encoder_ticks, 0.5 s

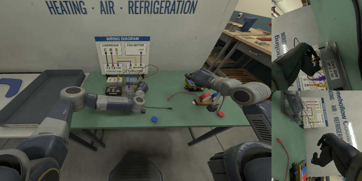R joints 93 65 -71 119 73 -50 -41, 492 -337 218, 66 -24 -71, 60 74 30, 17, tips 18 25 106, 17 69 108, 7 44 74, -10 40 66, -22 39 59. L joints 8 72 -106 86 -7 -69 33, 599 -35 72, 80 42 -42, -51 86 -11, 3, tips 16 -33 107, 18 -58 110, 6 -45 63, -10 -43 56, -22 -42 51. Torso joints 530. Base. Camera 112 -4 570, 67 -2 -74, -2 -100 0
3107,2793,1240,3398,2883,1479,1576,17,18,25,106,17,69,108,7,44,74,-10,40,66,-22,39,59,2140,2864,838,3023,1964,1262,2424,3,16,-33,107,18,-58,110,6,-45,63,-10,-43,56,-22,-42,51,530,0,0,2048

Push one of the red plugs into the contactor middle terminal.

2942,2816,1199,3191,2978,1374,1705,17,17,25,106,17,69,108,7,43,73,-10,40,66,-21,39,59,2171,2923,911,3194,2106,1084,2347,16,17,-25,107,17,-69,108,6,-44,70,-10,-39,62,-21,-39,56,529,0,0,2048
